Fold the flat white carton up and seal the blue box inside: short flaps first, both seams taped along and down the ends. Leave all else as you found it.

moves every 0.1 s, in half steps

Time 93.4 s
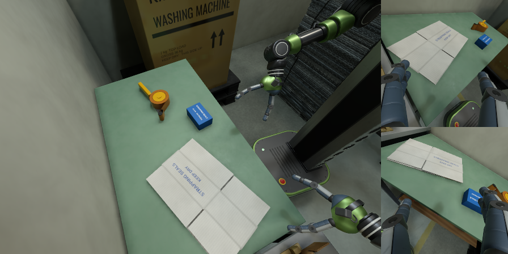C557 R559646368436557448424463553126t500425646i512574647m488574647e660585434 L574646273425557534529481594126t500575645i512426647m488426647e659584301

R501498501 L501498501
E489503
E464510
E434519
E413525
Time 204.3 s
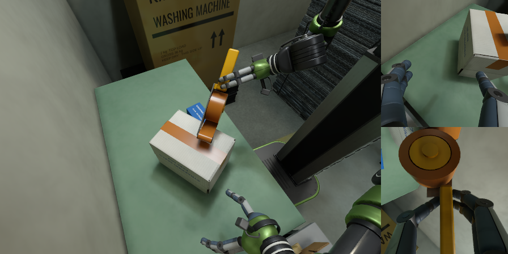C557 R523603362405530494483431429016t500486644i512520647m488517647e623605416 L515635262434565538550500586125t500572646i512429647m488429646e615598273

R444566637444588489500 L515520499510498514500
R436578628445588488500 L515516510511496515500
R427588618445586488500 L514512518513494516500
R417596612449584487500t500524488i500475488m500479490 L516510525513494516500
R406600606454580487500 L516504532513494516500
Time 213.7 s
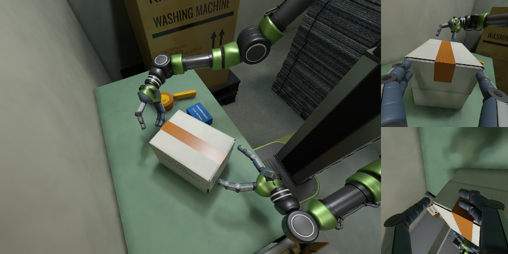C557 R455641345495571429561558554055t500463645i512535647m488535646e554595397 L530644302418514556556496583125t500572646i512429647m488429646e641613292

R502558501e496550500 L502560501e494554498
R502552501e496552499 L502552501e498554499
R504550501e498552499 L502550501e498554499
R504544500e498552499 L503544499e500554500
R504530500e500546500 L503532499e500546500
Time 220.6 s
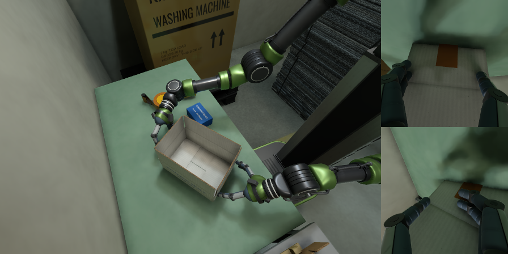C557 R464666338494571430560559554053t500463645i512535647m488532646e562615394 L532669298443567547439503421126t500572646i512429647m488429647e660628297

R492504505m500508501 L510502495t500497501
R482500514 L521500489
R479496516m500501500 L525498486t500500499
R487496512m500498500 L519498488t500502499
R496498505m500497500
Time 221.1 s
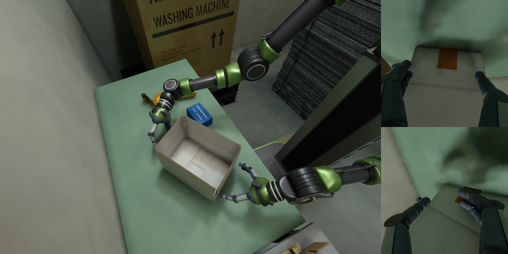C557 R461667340494571430560559554056t500463645i512535647m488538647e558613395 L535670296443567547438504421124t500570646i512429647m488429647e663627298

hold
Lt500501500
hold
hold
R503488499e498488499 L502488501e498490499
R503470499e498472499 L502472501e498474499
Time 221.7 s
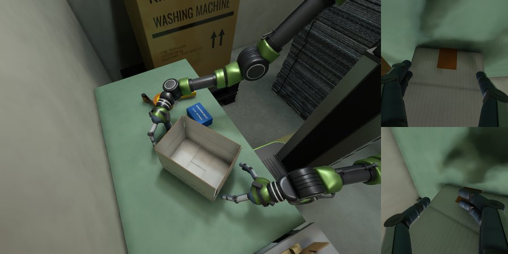C557 R461666340494571430560558554055t500463645i512535647m488536647e557612395 L535669296443567547438504421126t500572646i512429647m488429647e663627298

R502452501e500458500 L502452501e498458499
R504440501e502450501 L503442499e498450499
R504438501e500448500 L503440499e498448499
R503448499e496444499 L503450499e498448499
R503466499e494454500 L502468501e496458499
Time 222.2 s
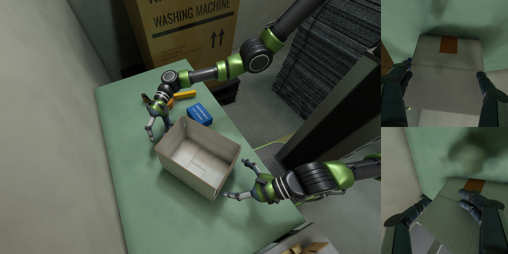C557 R461655340494571430560558554055t500463645i512535647m488536647e558603395 L535658296443567547438504421126t500572646i512429647m488429647e663617298

L502484501
hold
hold
R508500524512504502500t500498500i500502500m500501500
R516502549525508503500t500490500i500510500m500509500
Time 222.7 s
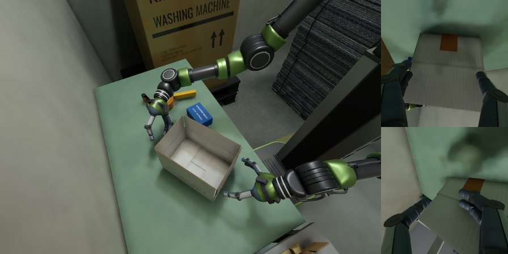C557 R461654342493573432561557555057t500462645i512536647m488536647e558600395 L535657296443568547438504421126t500572646i512429647m488429647e663614298

R524504571537512503500t500482500i500519500m500518500
R532508579542514501500t500476500i500525500m500524500
R543510578545516500500t500481500m500519499
R553514576545518500500i500511499
R565514570547520501500
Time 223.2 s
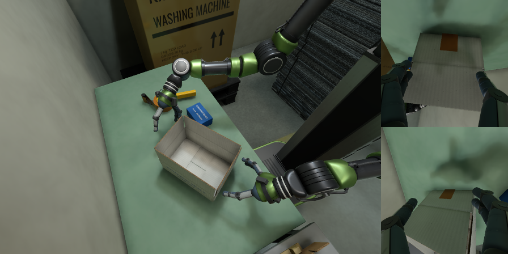C557 R469657358487590458567539563108t500437646i512562647m488562647e573608397 L535657296443567547438504421126t500572646i512429647m488429647e663614298

R575514567548522499500
R583514564546522498500m500501500
R586514561546524498500
R591514554546524498500
R593514548545524500500
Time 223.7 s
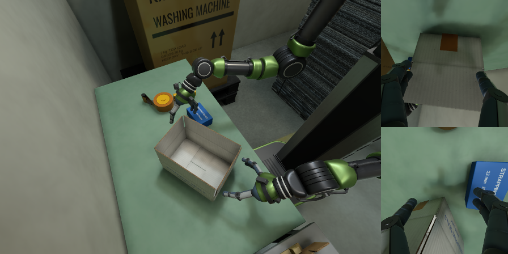C557 R484660371484598489577519561110t500436646i512563646m488563647e593614397 L535657296443567547438504421126t500572646i512429647m488429647e663614298

R593512542543522499500
R593512536542520501500
R587510529540518502500
R579508524535516503500
R554504516525512501500
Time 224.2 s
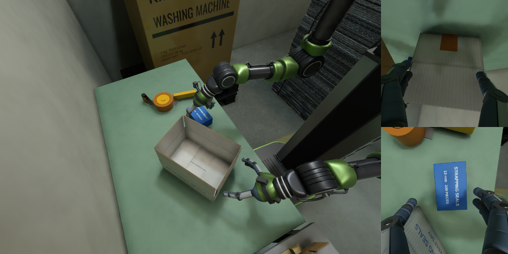C557 R505663379484596522585502552110t500436646i512563646m488563647e610615399 L535657296443567547438504421126t500572646i512429647m488429647e663614298

hold
R511500504504502500500
hold
hold
hold
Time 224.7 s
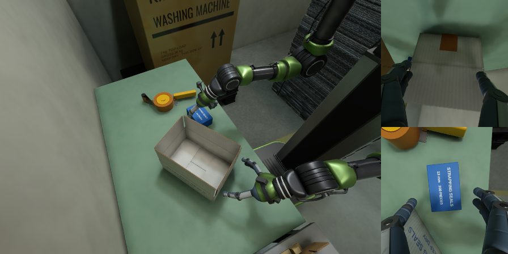C557 R507663380484595526586500551110t500436646i512563646m488563647e613615400 L535657296443567547438504421126t500572646i512429647m488429647e663614298

R498522506t500503500i500498500m500497500
R496546511t500505501i500496501m500496501
R491570518t500502500i500498500m500498500
R490578522t500505501i500495501m500496501
R490572522t500499500i500501500m500501500
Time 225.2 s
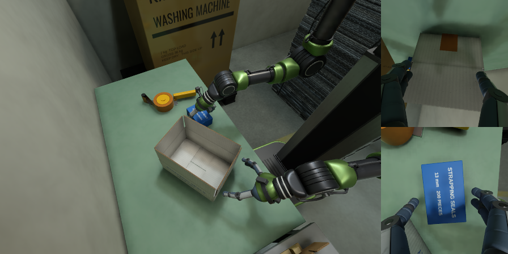C557 R505675383484595526586500551101t500441646i512559647m488559647e612615399 L535657296443567547438504421126t500572646i512429647m488429647e663614298

R492560516i500501500m500501500
R496536511t500498499
R498518506t500499499
hold
hold
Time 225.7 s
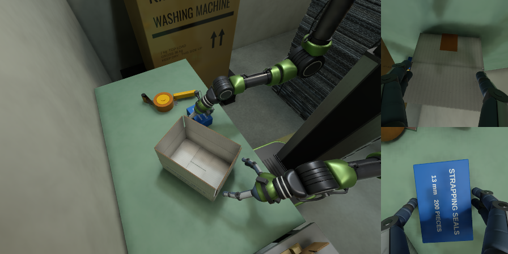C557 R504681385484595526586500551105t500439645i512560647m488560647e611615399 L535657296443567547438504421126t500572646i512429647m488429647e663614298

hold
Rt500504500i500497500m500497500
Rt500512500i500489500m500489500
Rt500512500
Rt500512500i500489500m500489500
Rt500512500i500489500m500489500
Rt500505500i500489500m500489500
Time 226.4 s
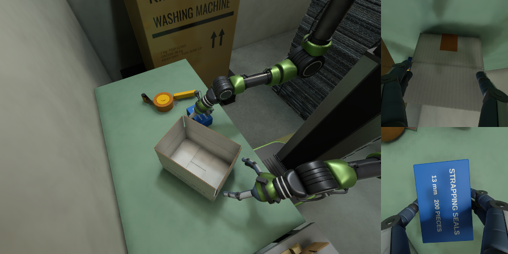C557 R504681385484595526586500551078t500453645i512548647m488548647e611615399 L535657296443567547438504421126t500572646i512429647m488429647e663614298

Rt500504500i500498500m500498500
Rt500512500i500493500m500493500
Rt500521498i500488499m500488499
Rt500522497i500486499m500486499
Rt500522497i500483499m500483499
hold
Ri500482498
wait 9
R502496501
R502486501
R502472501
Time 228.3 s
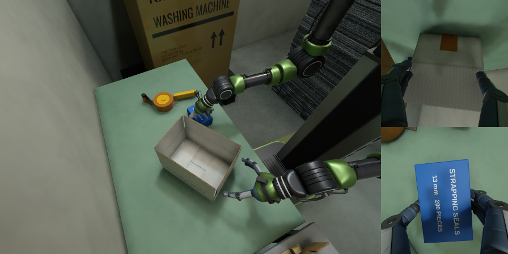C557 R504681385484595526586500551074t500456645i512546647m488546647e611615399 L535657296443567547438504421126t500572646i512429647m488429647e663614298

R502452501
R503436499
R503416499
R503408499
R503428499
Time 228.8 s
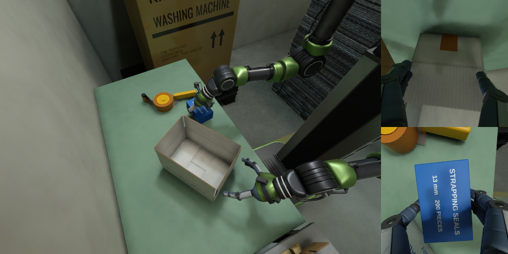C557 R504666385484595526586501551074t500456645i512546647m488546647e612615399 L535657296443567547438504421126t500572646i512429647m488429647e663614298

hold
hold
hold
R502494501
hold
R505476493497496501500 L511498493513488494500
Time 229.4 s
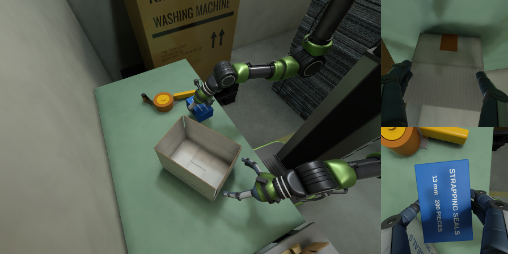C557 R504663385484595526586500551074t500456645i512546647m488546647e612615399 L535657296443567547438504421126t500572646i512429647m488429647e663614298

R507446481493492506500 L527496480535466481500
R510414468490486509500 L539494470556446472500
R514392458487482512500 L543492467567434465500
R513382449487480512500 L537488469570428462500
R511378444487478512500 L531486473570426462500
